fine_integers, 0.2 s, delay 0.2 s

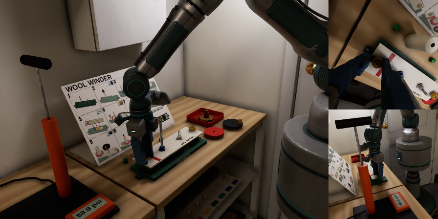R 462 378 61, 4 -11 -99, 38 -92 12, 34. Base. Camera -129 870 517, 66 -65 -37, -71 -70 -6
46189,37796,6118,29679,5870,268,3379,0,0,0

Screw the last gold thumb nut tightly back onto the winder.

46322,38203,6109,28645,9757,706,3379,16,0,0
